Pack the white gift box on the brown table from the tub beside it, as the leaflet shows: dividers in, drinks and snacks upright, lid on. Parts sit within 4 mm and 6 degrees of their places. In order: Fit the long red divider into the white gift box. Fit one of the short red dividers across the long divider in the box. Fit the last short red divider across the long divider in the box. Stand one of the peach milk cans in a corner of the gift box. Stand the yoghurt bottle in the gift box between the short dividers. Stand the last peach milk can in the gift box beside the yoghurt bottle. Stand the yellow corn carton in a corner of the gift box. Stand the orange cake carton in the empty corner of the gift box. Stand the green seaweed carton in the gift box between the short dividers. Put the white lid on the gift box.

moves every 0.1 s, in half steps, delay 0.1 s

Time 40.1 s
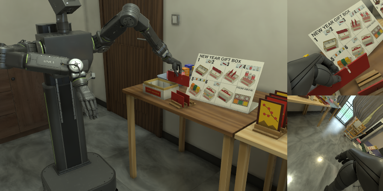C520 R442615509500600500558500418080t513490603i518589604m503590605r489590602l476588586e355554515 L549613649517598485418505443000t513466605i519454605m505455605r492466549l482466544e481522608

L414488600501488502500
L414502600501488502500r500499499
L420516593500490500500
L434528577500490500500
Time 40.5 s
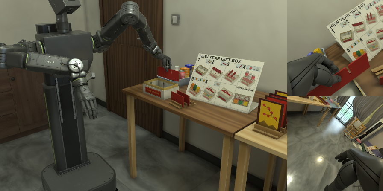C520 R442615509500600500558500418080t513490603i518589604m503590605r489590602l476588586e355553515 L534611666517598487422505437000t513466605i519454605m505455605r492465548l482465543e482520611

L453532555
L472524531
L487512515
L494504505501498502500
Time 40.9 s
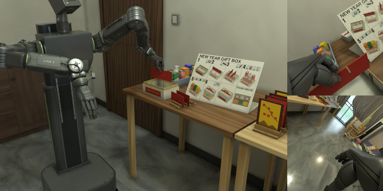C520 R443615509500600500558500418080t513490603i518589604m503590605r489590602l476588586e355554515 L525616676518598487425505434000t513466605i519454605m505455605r492465547l482465543e490527614

hold
hold
hold
L496510502495506494500
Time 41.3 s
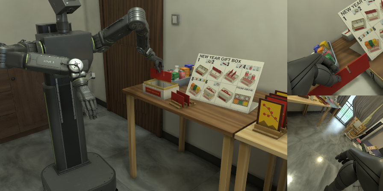C520 R442615509500600500558500418080t513490603i518589604m503590605r489590602l476588586e355554515 L525617677517598488426504433000t513466605i519454605m505455605r492465547l482465543e490527614

L497520504492510488500
L495524504492508488500
L497522504
L496516502499502498500
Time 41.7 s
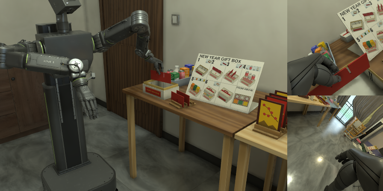C520 R443615509500600500558500418080t513490603i518589604m503590605r489590602l476588586e355554515 L525620677521596483423506436000t513466605i519454605m505455605r492465547l482465543e494531616

L496514502503500501500
L498514501504500505500
L500518500507500506500
L501526497505500506500
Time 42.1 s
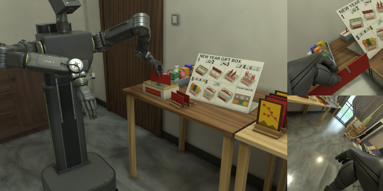C520 R442615509500600500558500418080t513490603i518589604m503590605r489590602l476588586e355554515 L525623677520597485423506437000t513466605i519454605m505455605r492465547l482465543e495534616

L503532496504500505500
L501524497504500503500
hold
hold
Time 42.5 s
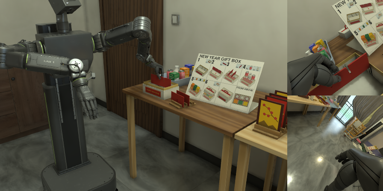C520 R443615509500600500558500418080t513490603i518589604m503590605r489590602l476588586e355554515 L525628677518598487423506437000t513466605i519454605m505455605r492465547l482465543e496539614

hold
L496518502
L498538501
L498554501
L498556501
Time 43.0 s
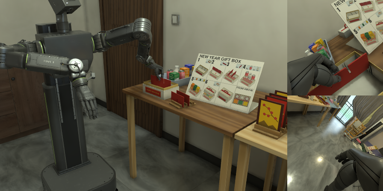C520 R442615509500600500558500418080t513490603i518589604m503590605r489590602l476588586e355554515 L525630677517598488423506437000t513466605i519454605m505455605r492465547l482465543e497542614

L496548502
L496534502t500491497i499504498m500504498r500499500e505544491
L498520501t500497499i500501499m500502499
L497510499t500501500i500499500m500499500r500501500
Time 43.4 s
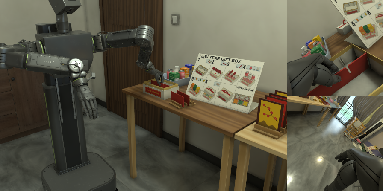C520 R443615509500600500558500418080t513490603i518589604m503590605r489590602l476588586e355553515 L525639677517598488423506437000t513466605i519454605m505455605r492465547l482465543e500551614

Lt500501500i500499500m500499500r500501500
Lt500502500i500498500m500498500
L498500501t500502500i500498500m500498500
Lt500506500i500494500m500494500r500500501l500500501
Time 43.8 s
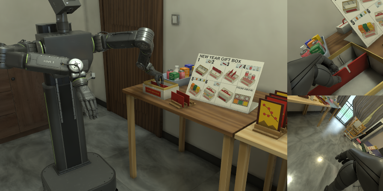C520 R442615509500600500558500418080t513490603i518589604m503590605r489590602l476588586e355553515 L525641677518598488423506437002t513467605i520452605m505453605r492465547l482465543e500553613

Lt500506500i500495500m500495500r500502502l500501503
Li500497500r500501505
Lr500501504l501502504
L501480497499502498500
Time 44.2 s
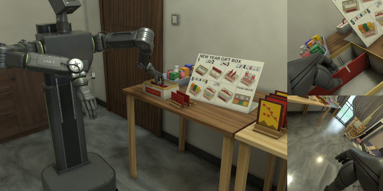C520 R443615509500600500558500418080t513490603i518589604m503590605r489590602l476588586e355553515 L525641677517598488423506437013t512473605i520447605m505448605r492467550l482466545e500553613

L505454491r500500502l501501503
L520434467500506500500
L537428437500510500500r500500502
L554438408500512500500l500500501
